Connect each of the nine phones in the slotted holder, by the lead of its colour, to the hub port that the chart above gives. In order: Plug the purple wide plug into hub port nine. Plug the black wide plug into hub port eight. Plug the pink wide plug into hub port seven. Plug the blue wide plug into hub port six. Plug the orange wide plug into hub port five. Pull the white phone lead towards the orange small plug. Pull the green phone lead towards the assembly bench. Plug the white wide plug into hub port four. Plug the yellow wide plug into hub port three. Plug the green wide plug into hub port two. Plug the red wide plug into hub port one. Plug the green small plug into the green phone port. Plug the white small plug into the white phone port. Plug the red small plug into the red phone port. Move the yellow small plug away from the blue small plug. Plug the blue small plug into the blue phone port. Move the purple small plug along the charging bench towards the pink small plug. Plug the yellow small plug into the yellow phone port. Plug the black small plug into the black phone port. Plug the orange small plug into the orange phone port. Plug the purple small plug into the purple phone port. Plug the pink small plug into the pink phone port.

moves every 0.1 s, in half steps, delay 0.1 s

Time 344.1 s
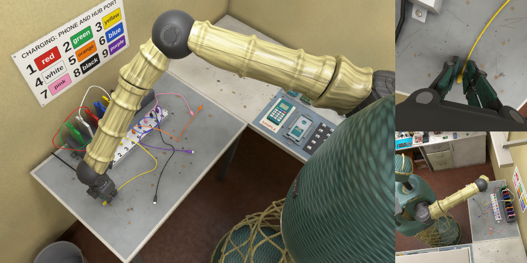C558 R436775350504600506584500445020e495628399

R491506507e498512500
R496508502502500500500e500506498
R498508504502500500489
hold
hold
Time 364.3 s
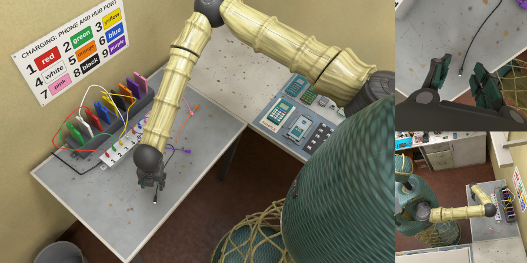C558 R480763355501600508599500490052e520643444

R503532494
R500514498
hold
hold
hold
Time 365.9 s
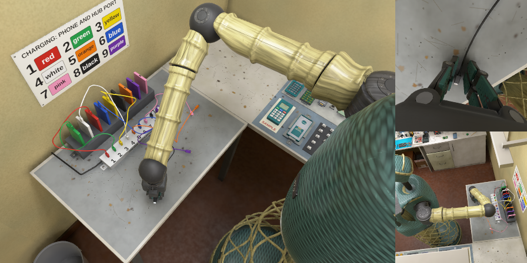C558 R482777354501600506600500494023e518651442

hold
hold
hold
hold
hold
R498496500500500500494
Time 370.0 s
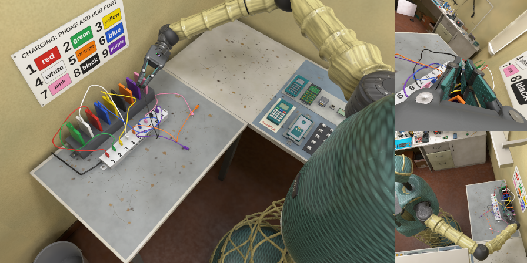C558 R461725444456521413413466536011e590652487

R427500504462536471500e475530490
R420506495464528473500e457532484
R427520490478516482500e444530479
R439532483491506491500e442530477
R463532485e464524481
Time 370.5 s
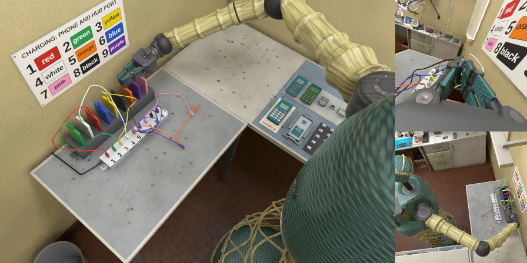C558 R442727446439510421421499561011e578659482

R485528489
R497512494
R499504494500500500500
hold
hold
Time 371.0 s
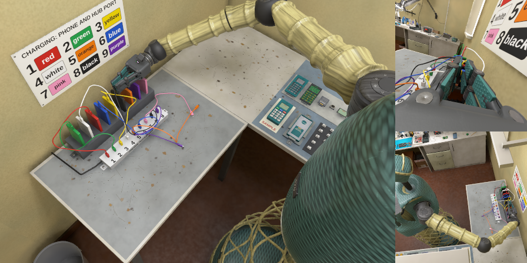C558 R438732444439510422421501562011e575662481

hold
hold
hold
hold
R502500500
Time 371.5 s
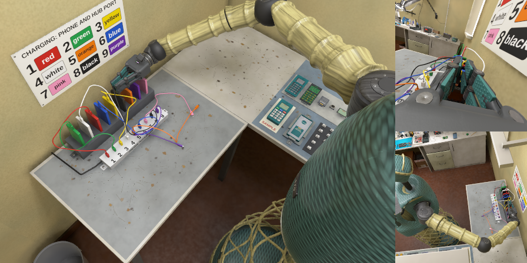C558 R438732444439510422421500561011e575662481

hold
hold
hold
hold
hold
R500498498
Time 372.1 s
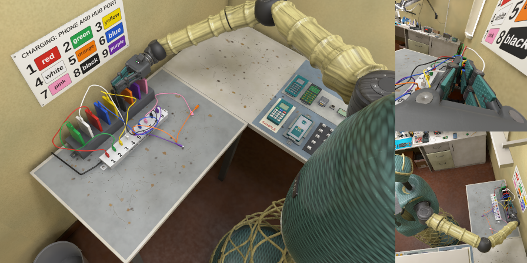C558 R439733444439510422421500561011e575662481

hold
R498498496
R496500498500500500507
R494502501498500498500
R494506503
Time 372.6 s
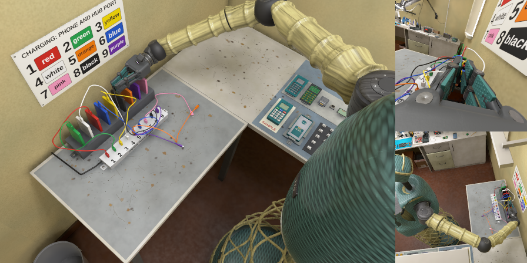C558 R438733444439510421421501561011e574662480

R496506502
R496506498
R496504496
R497506494
R497508494
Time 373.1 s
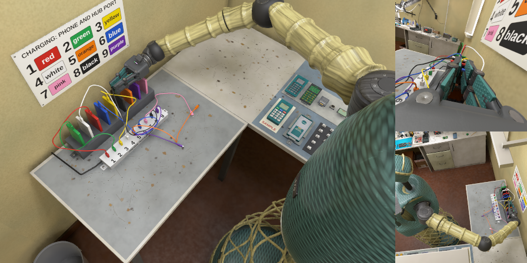C558 R437734444439510421421502561011e573663479

R497508494
R502506500504500496500
R507504507508500495500
R507504507508500495500
R506504505507500495500
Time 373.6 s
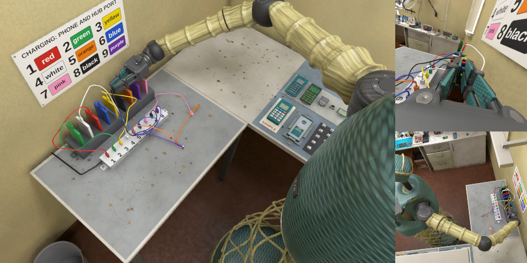C558 R437735445439514422421501561011e573661480

R505504507
hold
R505506507502502498500
hold
hold
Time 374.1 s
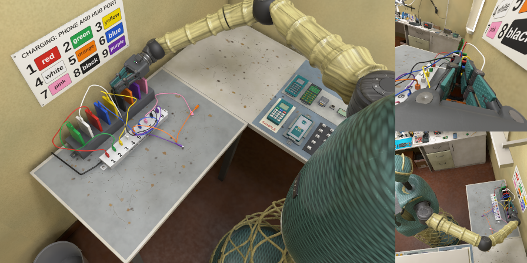C558 R437735445439516422422501562012e573660480

hold
hold
R506504505
R507504507
R507504507
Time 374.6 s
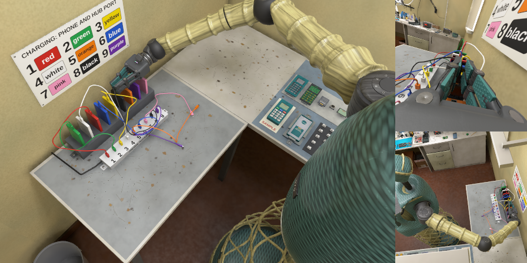C558 R438735445439516423422501562012e574660481

R505504507
R504504504502500498490
R502504500
hold
R500504500
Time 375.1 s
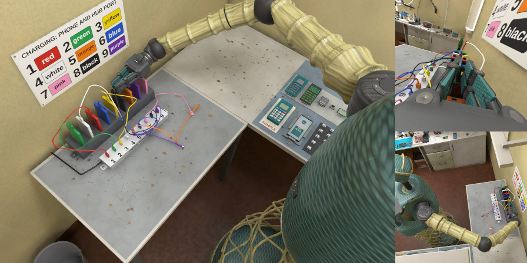C558 R438735446439516423422501562011e574660481

R500506500500498498500
R500510500
R500518498
R502524500
R502524500
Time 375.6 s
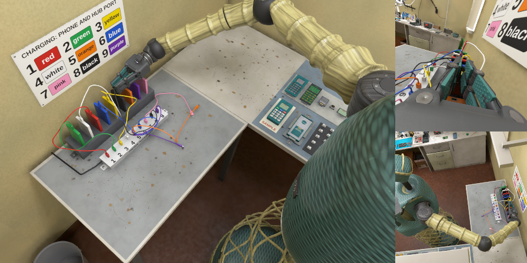C558 R438736446439515422421501561011e573661480

R502524500
R502524500
R502516500
R502510500
R502508500
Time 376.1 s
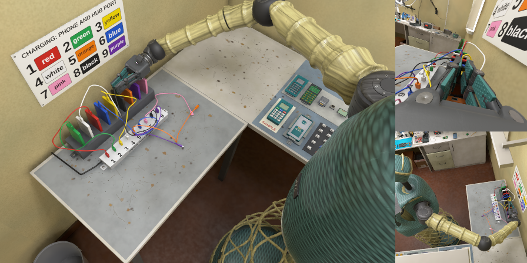C558 R438736446439515422421501562011e573661480

hold
R504508502
hold
hold
R504508502502502498507
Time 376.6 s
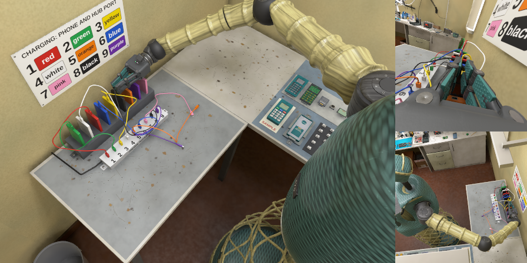C558 R438736446439516422421501562011e573661480

R506506505
R507506509
R511506513
hold
R509506511502500496490
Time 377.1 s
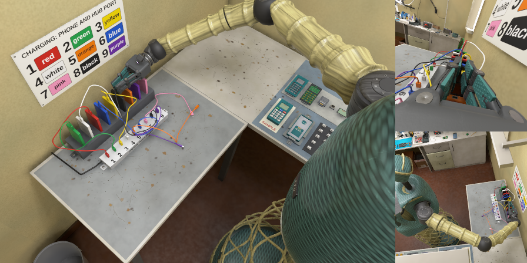C558 R439736446439515422422501562012e574661481

R505506507
R504506504
hold
R504508504
R504512504
R504518504
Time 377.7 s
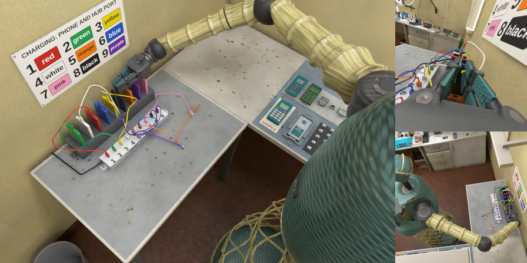C558 R439736447439516422421501562011e573661480

R504526502
R504532502
hold
hold
R502522502
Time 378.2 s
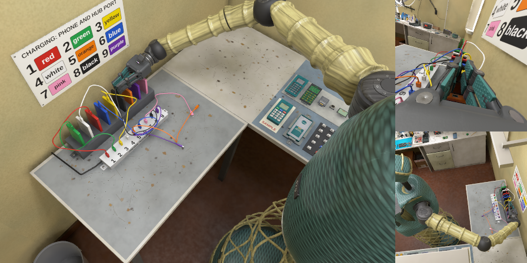C558 R439736447439514422422501562011e573662480

R502514502
R504512502
hold
hold
R500502500
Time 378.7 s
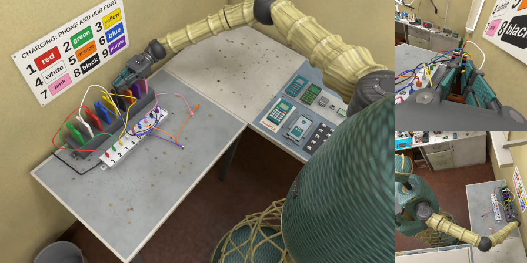C558 R439736447439515422421501562011e573661480

R500492500
R499482490
R500476482e510494505
R501482484
hold
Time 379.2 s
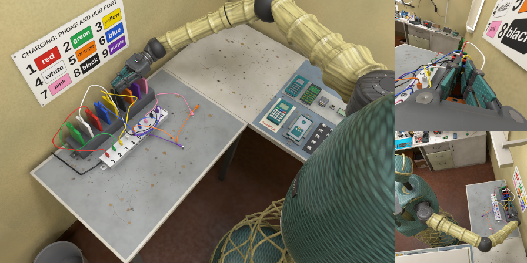C558 R438734445439518423422501563011e575658481

R499490488
hold
hold
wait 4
R499492488
R499494490
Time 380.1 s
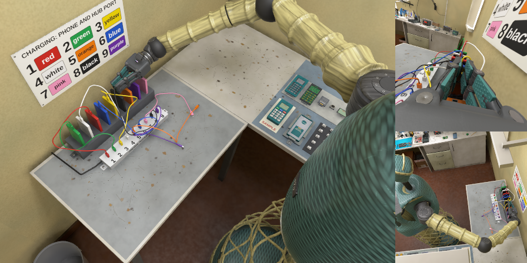C558 R438734445439519423422501563011e575658481

R498498496
R498502500
R498506500
R500510502
R502514500
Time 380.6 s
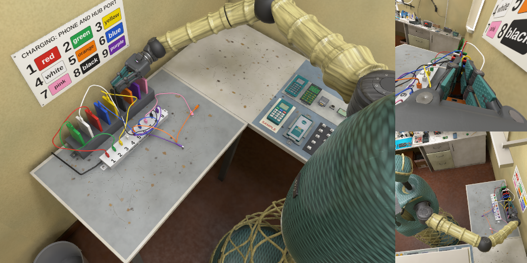C558 R438735446439517422421502562011e574659481

R500510500
R502512498
R500516498
R500520498
R500518498
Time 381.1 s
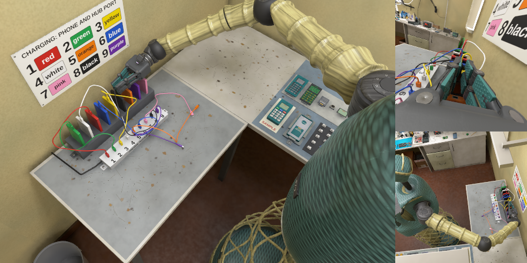C558 R438736446439516422421501562011e573661480

R500520498
R500516498
R500510496
R500504496
hold
hold
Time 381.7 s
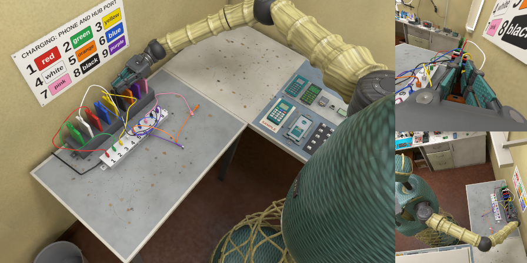C558 R438736446439517423422501562011e574660480

R500504496500500500513
hold
hold
R502500500
R506498505
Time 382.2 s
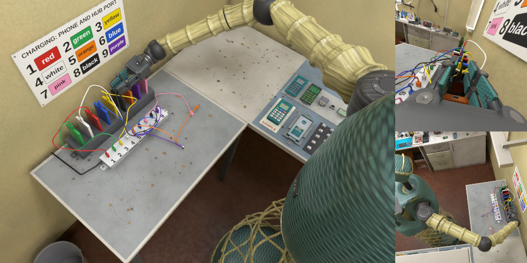C558 R438737446439517423422501562024e573661480

R511496511
R516486522
R525470532
R527446533
R520416522
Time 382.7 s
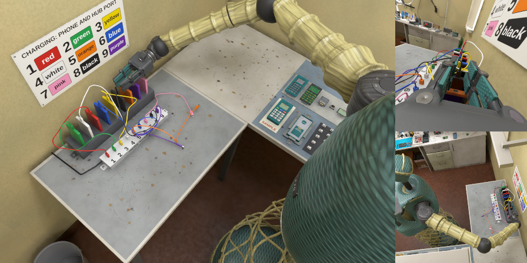C558 R443732451439517423422501562024e580656483

R523404512502498498500e546450522
R547418514508498495500
R573450516515500487500
R577480511526500480500e579442519
R572504500532498475500
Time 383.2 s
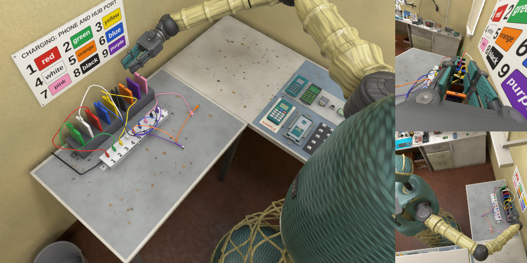C558 R456713456440527425422501563024e598641489

R563512494535498473500
R561516493537498471500
R563518495537498473500e532444501
R565520494537498473500e526446498
R567526496537498473500
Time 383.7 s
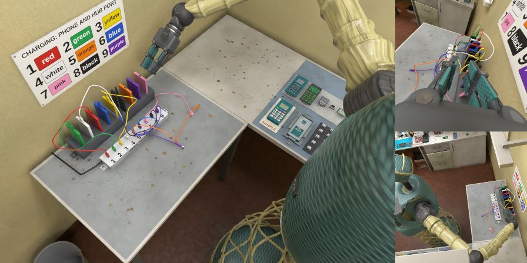C558 R473717455452563439422501562024e609625490

R568530498537496473500
R571538496539496471500
R573544494543496468500e468416481
R575552495543496468500e444408473
R577564495543496468500e417402463
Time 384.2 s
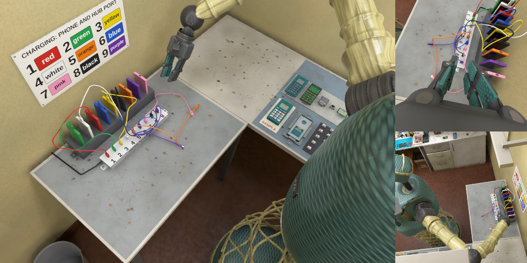C558 R493727454473590465420499560024e606606486

R574574499541496469528
R570582500532496475500
R566590502524496480500e397470461
R558596501515496487500e418508477
R544594502e435532488
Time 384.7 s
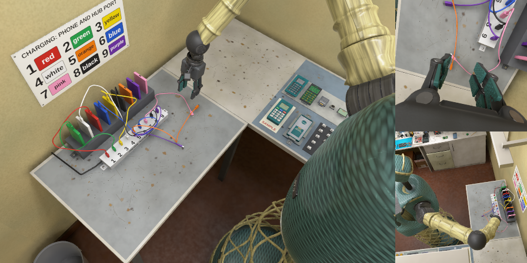C558 R512749453495600492418500557052e580594477

R530586501502498498500e444540493
R516572499e456540496
R506548499e470532497
R502528498e482520498
R502512498e492508499
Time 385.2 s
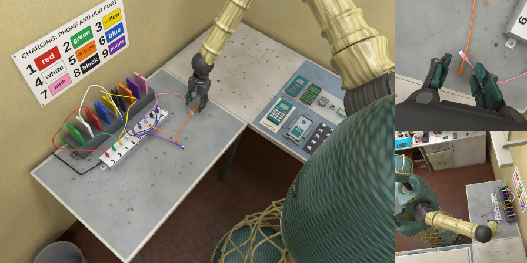C558 R518768453496600493417501556052e570603476

Re498502500
hold
hold
hold
hold
R500498500
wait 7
R498502498500502500468
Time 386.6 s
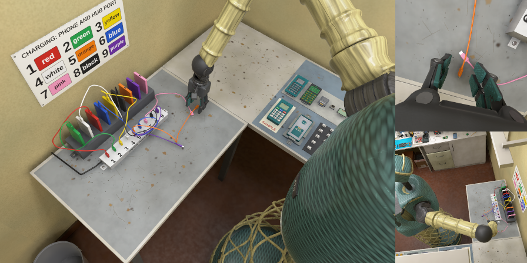C558 R518769454496600493417501556052e570603476

R496506498
R492512497500504502500
R494516499498506502500
R496518500498506502500
R498518500500506502500
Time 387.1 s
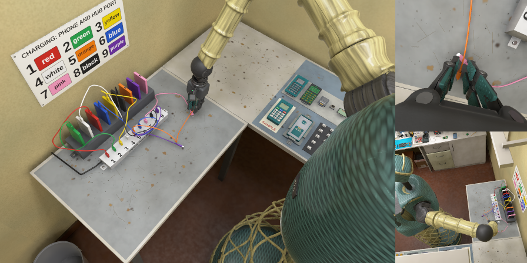C558 R517773453495600493420500560020e568606476

R496514498500504502500e492512499
R498508498
R500504500
hold
R498498498
